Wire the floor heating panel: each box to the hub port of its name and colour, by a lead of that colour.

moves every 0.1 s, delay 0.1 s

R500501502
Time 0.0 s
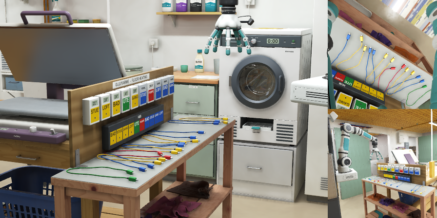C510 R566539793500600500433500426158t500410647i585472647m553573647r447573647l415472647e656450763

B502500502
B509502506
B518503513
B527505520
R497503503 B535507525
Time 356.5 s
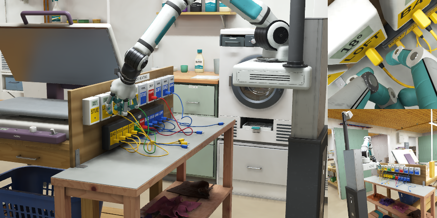C510 R453594754465584542578551464039t500528601i519494647m516522608r484522608l480494647e542469751

R514493496499520500500
R515494496499519500500
R515494496499519500500
R515496497499520500500
R515497498499520501500
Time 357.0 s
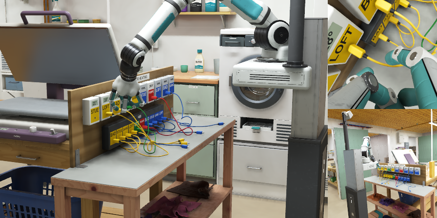C510 R461590751481585550560550438039t500528600i519493647m516522608r484522608l480494647e543469748

R516497499499519501500
R516497499499519501500
R517498500499519501500
R517500502499520500500
R516500503499520500500
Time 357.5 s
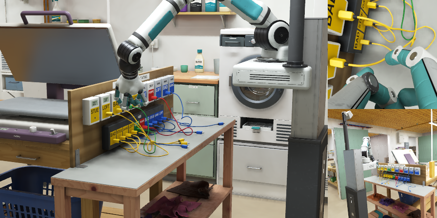C510 R469589750498585552533550420039t500528601i519493647m516522608r484522608l480494647e543470747

R516500504499519501500
R517501504499519501500
R518501506499519501500
R517502507499520501500
R517503507500520501500
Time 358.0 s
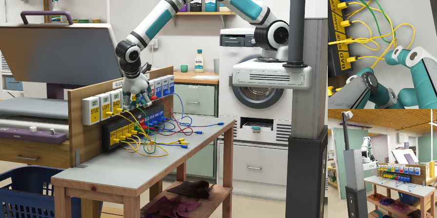C510 R478589752515586548502548413039t500528600i519493647m516522608r484522608l480494647e542470749

R517504508500519501500
R517504510500519501500
R517504511499519502500
R517505511500519502500
R517506512500519501500
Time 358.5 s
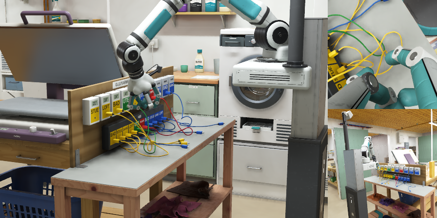C510 R486591756529587540469548418039t500528600i519493647m516522608r484522608l480494647e542469753

R517507513500520501500
R517508514500520501500
R517508515500519501500
R516508515500519501500
R516509516500519502500
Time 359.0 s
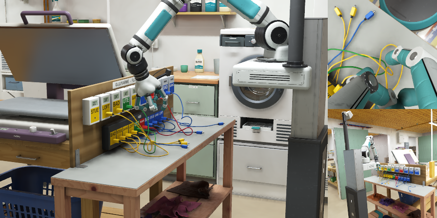C510 R495594762539588527441547434039t500528600i519493647m516522608r484522608l480494647e541467760

R516510516501519502500
R516511516501519501500
R515511517501519501500
R515512518501519501500
R515513517501519501500
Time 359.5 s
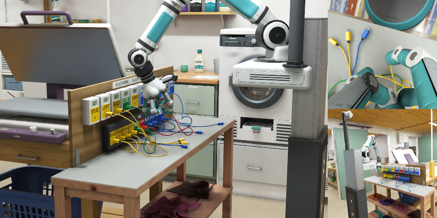C510 R503600770544589514421546460039t500528600i519493647m516522608r484522608l480494647e541466768

R514514517500520501500
R513514517501520501500
R512515517501519501500
R513516516501519501500
R512517516501519501500
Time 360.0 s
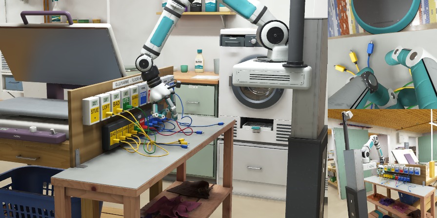C510 R510607779545589499411545492039t500528600i519493647m516522608r484522608l480494647e539468777

R511517515501519501500
R510518514502519501500
R509518513502519500500
R509520512501519500500
R508521511501519501500
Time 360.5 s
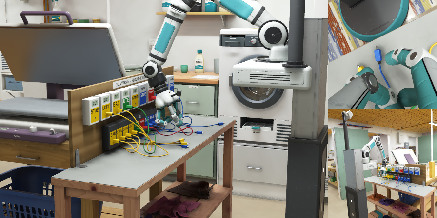C510 R515616786542590485414544525039t500528600i519493647m516522608r484522608l480494647e538471787

R507521509502519501500
R506521507502519500500
R504521505501517500500
R503518504501514500500
R502511502501509500500
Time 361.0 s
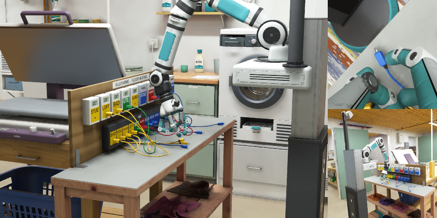C510 R517627790535590474427543554039t500528601i519493647m516522608r484522608l480494647e535478795

hold
hold
hold
R505506502499497501500
R507513504499496501500
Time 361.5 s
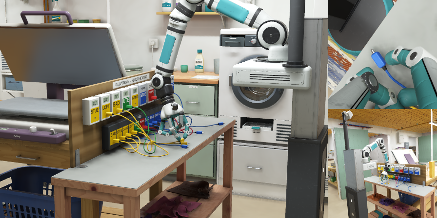C510 R518630790533590473432543560039t500528600i519493647m516522608r484522608l480494647e535480796

R507517504500496501500
R503517503500497501500
R502515501500498500500
R501511501
R501507500
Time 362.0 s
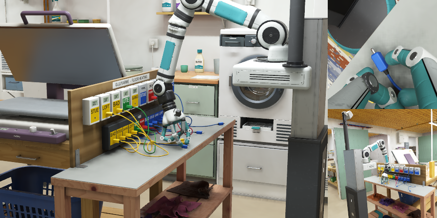C510 R520637791533591474428542555039t500528601i519493647m516522608r484522608l480494647e532485798

hold
hold
Ri492503500l499499500
Ri484506491
Ri488504493l510503498
Ri493503499l516505492
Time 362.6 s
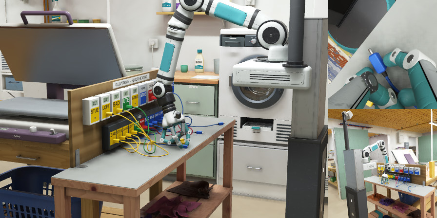C510 R520639791533591474428542555039t500528600i512496645m516522608r484522608l480493647e531487798

Ri486504490l516506491
Ri484504488l514505491
Ri482502485l511504493
Ri485499489l513503493
Ri486498490
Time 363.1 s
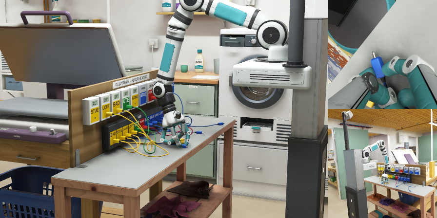C510 R520639791533591474428542555039t500528600i508502641m516522608r484522608l484496645e531487798

hold
Ri486497491
hold
Ri505498501l496499500
Ri508498500l492498500
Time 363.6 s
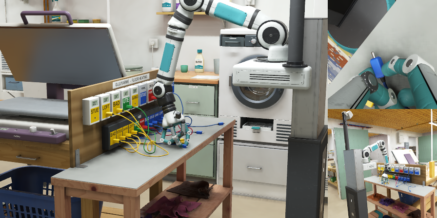C510 R520639791533591474428542555039t500528600i508501641m516522608r484522608l483496645e531487798

Ri508499500
Ri508498500l494498500
Ri509495504l501499501
Ri505495505l504500501
Ri501496504
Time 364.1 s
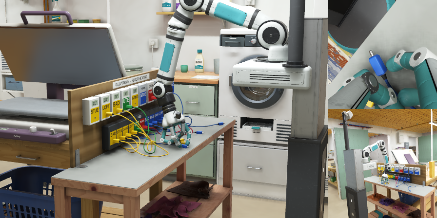C510 R520639791533591474428542555039t500528600i518498642m516522608r484522608l476494645e531487798

Ri499498502
hold
hold
R501500503500504500500
R501500505500507500500
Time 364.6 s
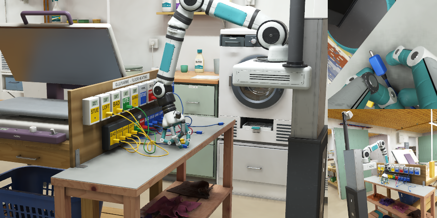C510 R520639791533591474428542555039t500528601i520494646m516522608r484522608l480494646e531487798

R501500504500505500500
R501500502500502500500
hold
hold
Ri492502500l508502500
Ri485505492l515505492
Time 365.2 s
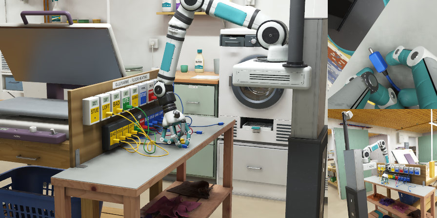C510 R520639793532591472432542560039t500528600i520494646m516522608r484522608l480494646e532487800

Ri484505491l516505491
Ri484505490l516505490
Ri484502489l516502489
hold
Ri484500489l516500489
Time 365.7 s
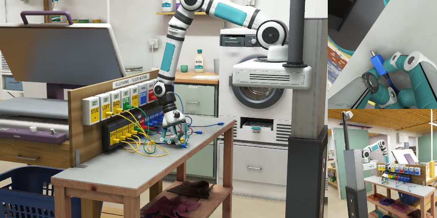C510 R520639793532591472432542560039t500528600i512499643m516522608r484522608l488499643e532487800

Ri484500490l516500490
hold
hold
R497494502500504500500
R493487505500508500500
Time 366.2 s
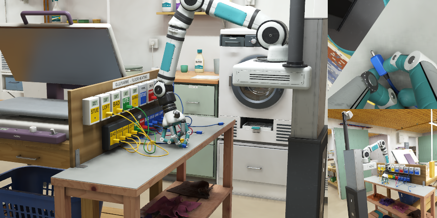C510 R519638793532590472432543560039t500528600i512498643m516522608r484522608l488498643e532487800

R491479507500512500500
R491473508500516499500
R491468510500519499500
R492465511499519499500
R493463511499519499500
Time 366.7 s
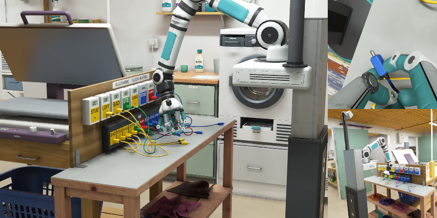C510 R514625796524590464452543577039t500528600i512498643m516522608r484522608l488498643e538478802

R494462511499519499500
R495462512499519499500
R497462511499519499500
R498464512499519499500
R498467512499519499500
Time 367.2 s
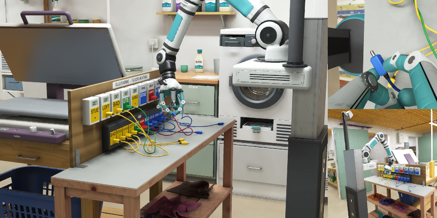C510 R510604802511590457482545588039t500528601i512498643m516522608r484522608l488498643e550463804

R499471512499519499500
R501476512499519499500
R502482512499519499500
R503488511499519500500
R504494511499518500500
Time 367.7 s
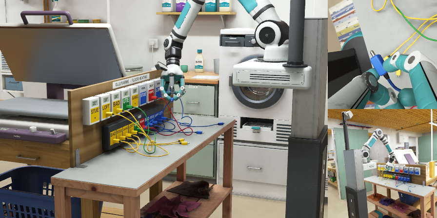C510 R510590808496589454515546588039t500528600i512498643m516522608r484522608l488498643e561454804

R505498510499518499500
R506501510499519499500
R507501510499519500500
R508501510499519500500
R508501509499519500500
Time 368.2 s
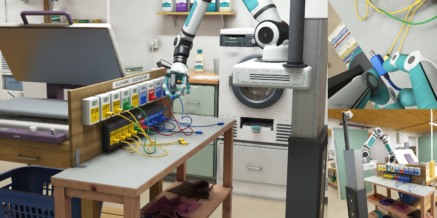C510 R512589814481588456544547576039t500528601i512498643m516522608r484522608l488498643e568451806

R507502508499519500500
R506502508499519500500
R506503508499519500500
R505504508499519501500
R503504509499519501500
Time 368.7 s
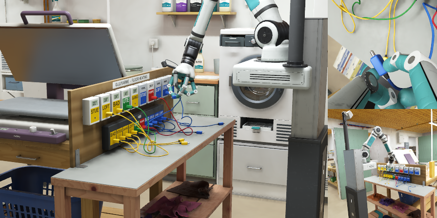C510 R514590819467587463568549555039t500528600i512498643m516522608r484522608l488498643e572449807

R500504509499519500500
R497505509499519500500
R494506509500519501500
R491506510500519501500
R489505509499519501500
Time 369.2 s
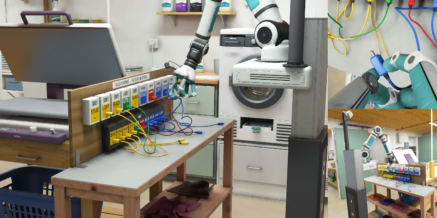C510 R512593824455586476582550527039t500528601i512498643m516522608r484522608l488498643e573448808

R487505509499519501500
R485505509499519501500
R482505509499519501500
R480505509500519501500
R477504508500519501500
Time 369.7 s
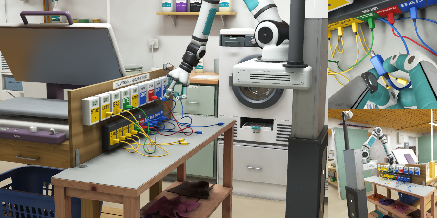C510 R503595829448585491586552496039t500528600i512498643m516522608r484522608l488498643e570450807

R476503508500519501500
R476502508500518501500
R477502508500516501500
R481502506500513501500
R486500505500510501500
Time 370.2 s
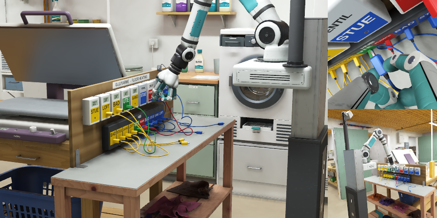C510 R490596834447585508579552469039t500528600i512498643m516522608r484522608l488498643e563453805

R494500503
R499500501500502501500
hold
hold
hold
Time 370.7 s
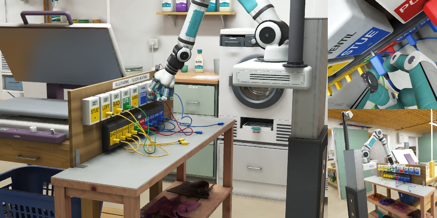C510 R487596835447584512576553463039t500528600i512498643m516522608r484522608l488498643e561454804

hold
hold
R501502499
hold
hold
R501500500
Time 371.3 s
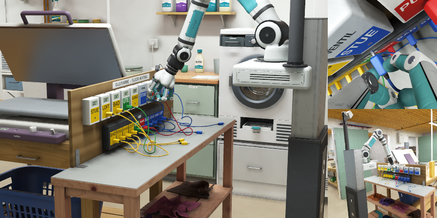C510 R487597835447584512577553464039t500528600i512498643m516522608r484522608l488498643e560454804

hold
R500502501
R499505502500501501500
R497505503
R495503503
R495501502
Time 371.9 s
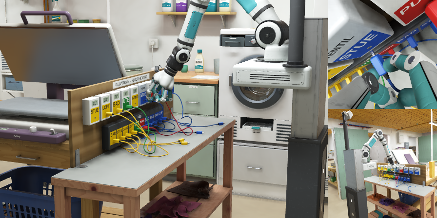C510 R486598836447584512576554463039t500528601i512498643m516522608r484522608l488498643e559455804

R496500502
R496499502
R494499503
R492499504
R492499504
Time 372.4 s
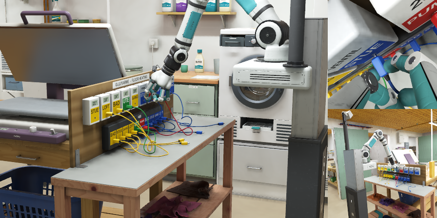C510 R483597837447584512576553463039t500528600i512500642m516522608r484522608l488500642e558456805

R493499503
hold
hold
hold
R500501501
R502502500
